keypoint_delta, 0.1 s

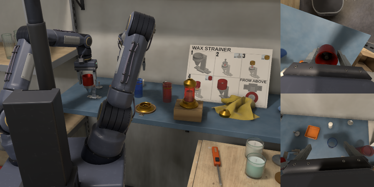R -54 502 1422, 6 83 56, 99 0 -11, 110. L -295 566 1392, 0 100 0, -99 0 10, 69. Base. Camera 681, -1 42 91, 100 3 0

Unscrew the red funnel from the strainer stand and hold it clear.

R500500500 L500501500513499536488499462
